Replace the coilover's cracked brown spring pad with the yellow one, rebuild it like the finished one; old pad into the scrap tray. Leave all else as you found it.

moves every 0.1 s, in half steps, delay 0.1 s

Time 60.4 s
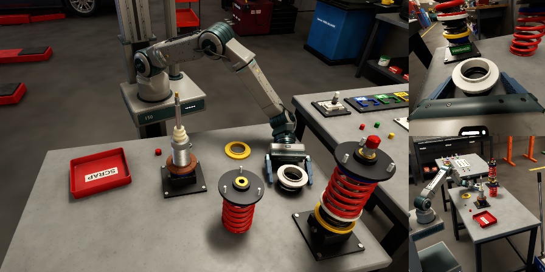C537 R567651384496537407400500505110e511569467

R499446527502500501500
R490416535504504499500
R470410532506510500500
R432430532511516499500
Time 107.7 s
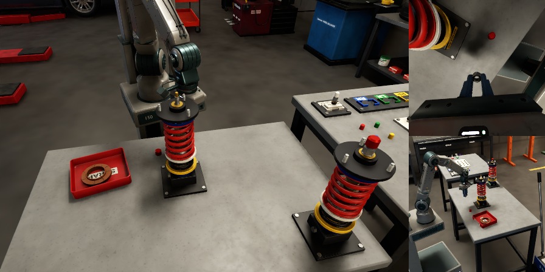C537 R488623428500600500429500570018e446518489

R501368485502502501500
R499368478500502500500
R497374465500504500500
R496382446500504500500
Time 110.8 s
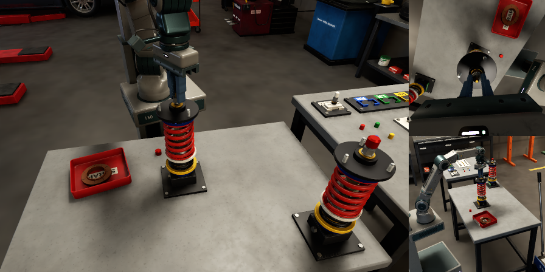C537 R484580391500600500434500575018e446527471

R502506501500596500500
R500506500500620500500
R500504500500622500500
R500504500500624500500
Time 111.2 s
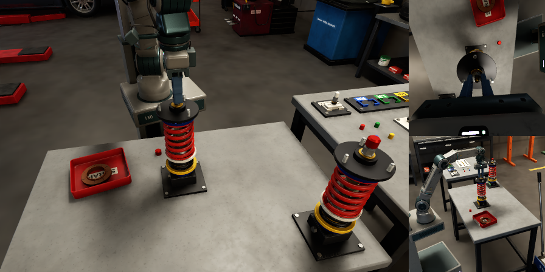C537 R485580391500600500491500600018e449527472

R499504502500624500500
R499504502499624502500
R501504504499624502500
R501504504499624502500
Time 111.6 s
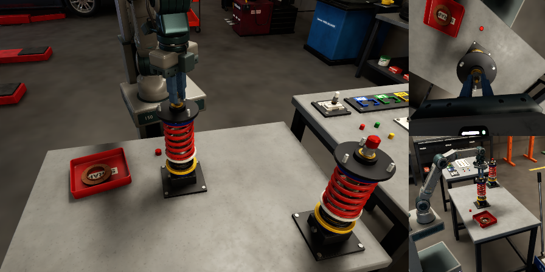C537 R484581391500600500570500572018e452526473

R501504504500622500500
R501504504500622500500
R502502505500624500500e509500503
R502502505500624500500
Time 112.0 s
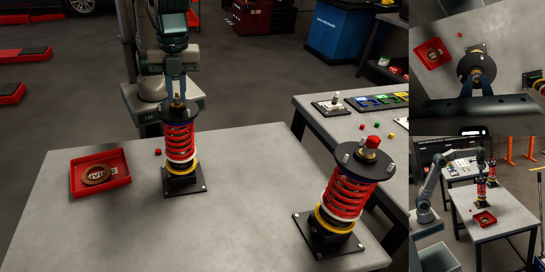C537 R484581391500600499600500494018e455526474

R502502505500624500500
R502502505500624500500
R504502506500624500500
R505502504500622500500
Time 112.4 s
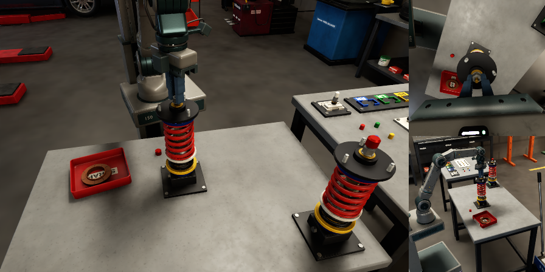C537 R484581391500600500560500420018e458526475

R505502504500622500500
R506502502500622500500
R506502502500624500500
R506502502500624500500
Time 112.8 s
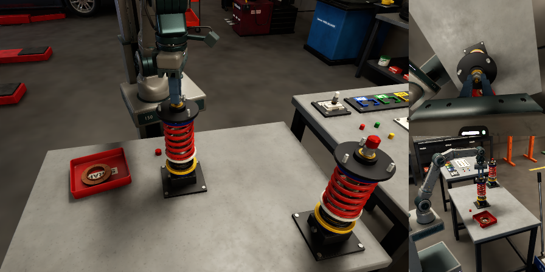C537 R484581391500600500478500402018e461526476

R506500500500616500500
R506500500500574500500
R506500500500530500513
hold
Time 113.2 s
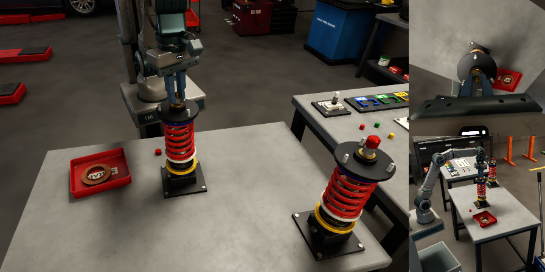C537 R484581391500600500424500435019e464526477

R501500498500490500500
R498500499500450500500
R498500499500406500500
R498500499500382500500
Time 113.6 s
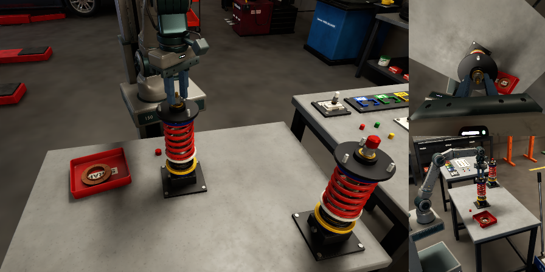C537 R485581391500600500440500420031e464526477

R498500499500378500500
R500500500500378500500
R500500500501376498500
R500500500503376499500
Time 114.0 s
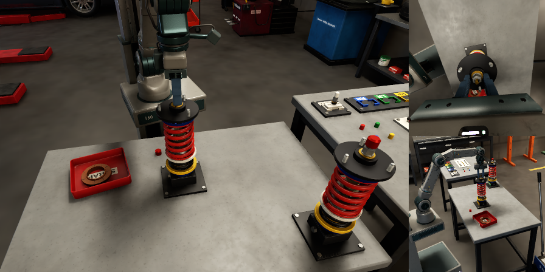C537 R485581391500600500521500402031e461526476

R500500500502376501500
R504500501500378500500
R501500503500378500500
R499500502501378498500e479500493
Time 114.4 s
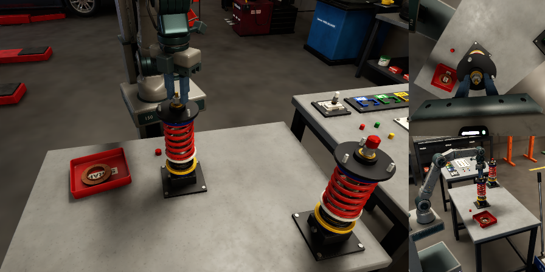C537 R485581391500600500588500453031e458526475

R500500500503376499500
R498500499502376501500
R500500500500376500500
R500500500500378500500
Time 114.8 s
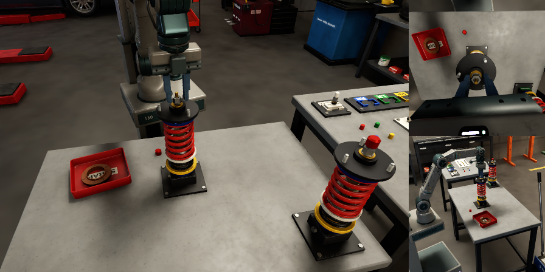C537 R484581391500600500593500538031e454526474

R500500500501378498500
R501500498501378498500
R500500500500376500500
R500500500500376500500
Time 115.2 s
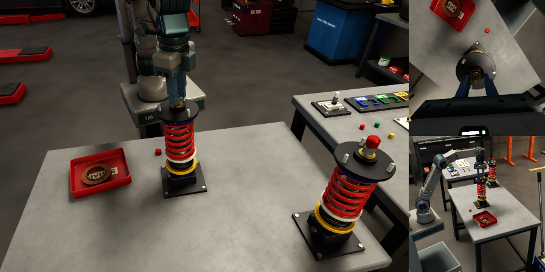C537 R485581391500600500531500595031e451526473

R502500501502378501500
R500500500502378501500
R500500500500378500500e476504490
R500500500501376498500
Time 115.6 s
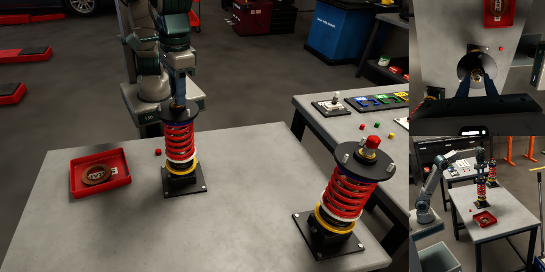C537 R485581391500600500447500585031e448527471

R498500499501384498500
R500500500500426500500
R501500503500470500469
hold
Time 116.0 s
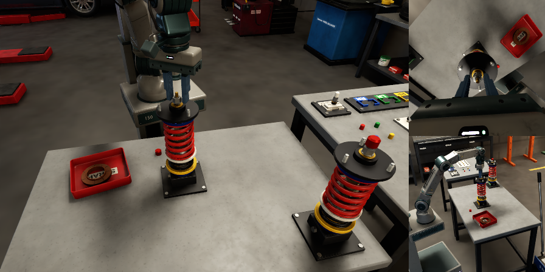C537 R485581391500600500406500535031e444528469

hold
hold
hold
hold
R503500499500550500500
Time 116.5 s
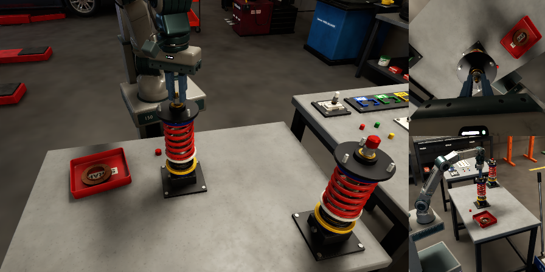C537 R484581392500600500406500535018e444528470

R503500499500598500500
R503500499498622499500
R501500498497624501500
R500500500499624502500
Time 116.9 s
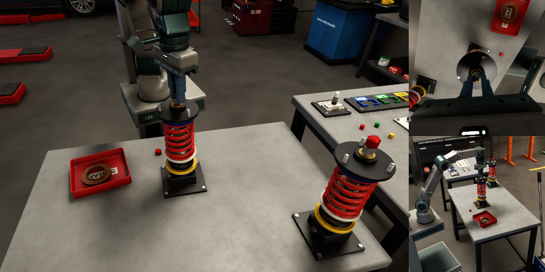C537 R484581391500600500446500584018e446527471

R500500500500624500500
R500500500500624500500
R499500502499624502500
R499500502499624502500
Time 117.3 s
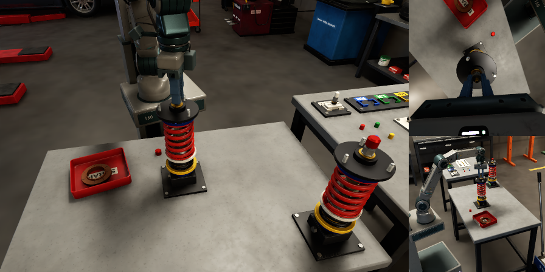C537 R485581391500600500530500595018e450527472

R501500504499624502500
R501500504499624502500
R501500504499622502500
R501500504500622500500
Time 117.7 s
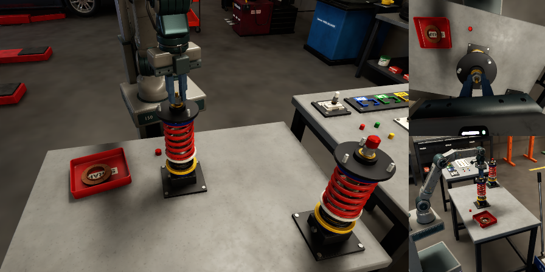C537 R484581391500600500593500538018e453526474

R502500505500624500500
R502500505500624500500
R502500505500622500500
R504500506500622500500
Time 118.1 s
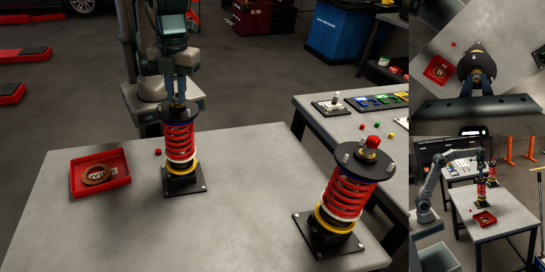C537 R484581391500600500589500454018e457526475

R504500506500624500500
R505500504499624502500
R505500504499622502500
R505500504500622500500
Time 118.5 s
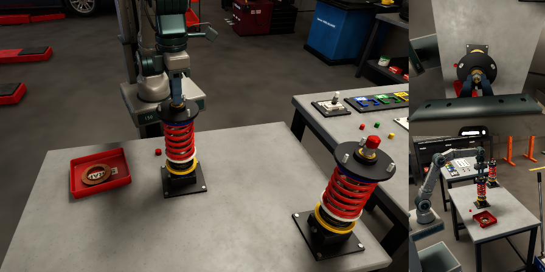C537 R484581391500600500521500402018e460526476

R506500502500624500500e509500503
R506500502500624500500
R506500500500614500500
R506500500500574500500
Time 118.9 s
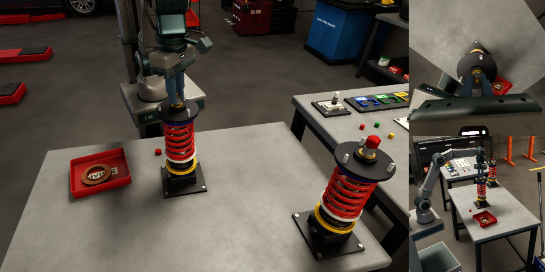C537 R484581391500600500439500421018e462526477

R506500500498530499513
R504500499498504499500
R503500499500488500500
R498500499502448501500
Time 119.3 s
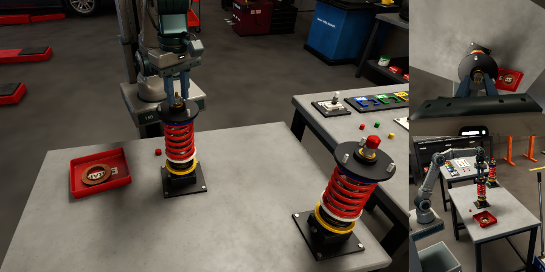C537 R485581391500600500423500436031e464526477

R498500499500406500500
R498500499500382500500
R498500499501378498500
R500500500503376499500
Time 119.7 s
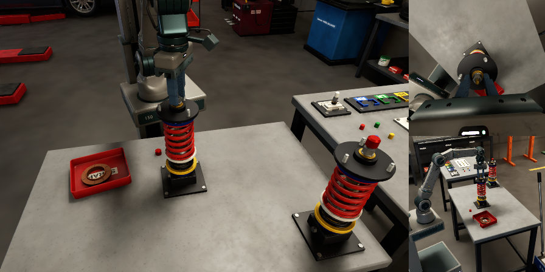C537 R484581391500600500478500402031e462526477

R502500501501376498500
R502500501500378500500
R500500500500378500500
R502500501500376500500
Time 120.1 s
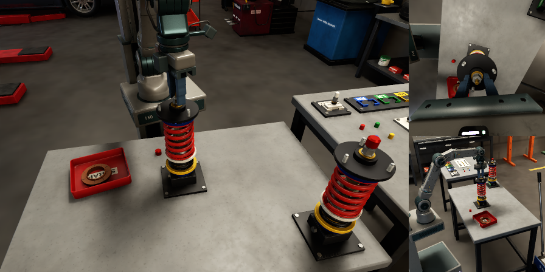C537 R485581391500600500560500420031e459526476

R500500500501376498500
R500500500502376501500
R500500500502378501500
R502500501500378500500
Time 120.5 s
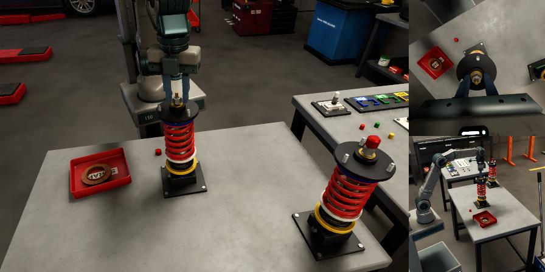C537 R484581391500600500600500496031e456526475

R500500500501378498500
R500500500501376498500
R500500500502376501500
R499500502500378500500e478504490
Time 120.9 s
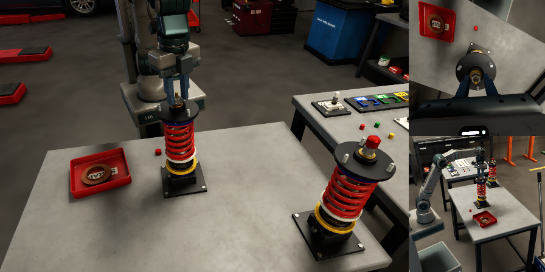C537 R485581391500600500568500573031e453526474

R500500500500378500500
R498500499500378500500
R502500501502376501500
R502500501503376499500
